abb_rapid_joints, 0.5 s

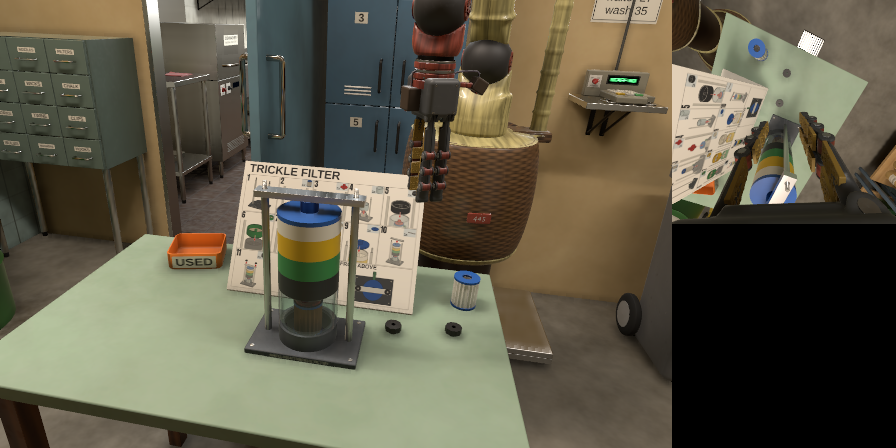R joints 22 15 26 91 0 47 50, 562 -212 320, 0 0 -100, 95 31 0, 50. Torso joints 302. Camera 1337 -331 572, -92 -3 -40, -5 100 4
MoveAbsJ [22.0,14.9,26.5,91.4,0.3,47.1,49.6], vmax, fine, tool0;
g_MoveTo 50.4;
Set_torso [301.9];

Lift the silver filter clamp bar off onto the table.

MoveAbsJ [30.9,21.9,21.7,80.7,0.0,55.6,59.6], vmax, fine, tool0;
